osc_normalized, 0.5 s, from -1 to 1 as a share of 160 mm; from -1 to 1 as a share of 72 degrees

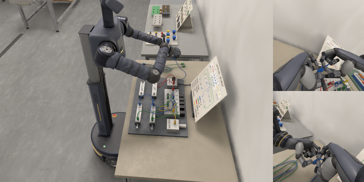R 488 222 213, -4 33 -94, 82 55 16, 0, tips 17 37 106, 19 55 108, 7 45 65, -10 43 58, -21 41 53. L 487 228 200, 9 -97 -24, -100 -9 1, 12, tips 18 -28 106, 18 -66 108, 7 -43 74, -10 -40 63, -22 -40 58. Base. Camera 508 -1379 1250, -16 73 -66, 98 17 -4

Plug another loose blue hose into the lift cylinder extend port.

[-0.029, -0.209, -0.022, 0.000, 0.007, 0.011, 0.99, 0.000, 0.000, 0.000, 0.000, 0.000, 0.000, 0.000, 0.000, 0.000, 0.000, 0.000, 0.000, 0.000, 0.000, 0.000, 0.024, 0.378, -0.049, 0.145, 0.150, 0.019, 0.75, 0.000, 0.000, 0.000, 0.000, 0.000, 0.000, 0.000, 0.000, 0.000, 0.000, 0.000, 0.007, 0.006, 0.002, 0.007, 0.000, 0.000, 0.000]
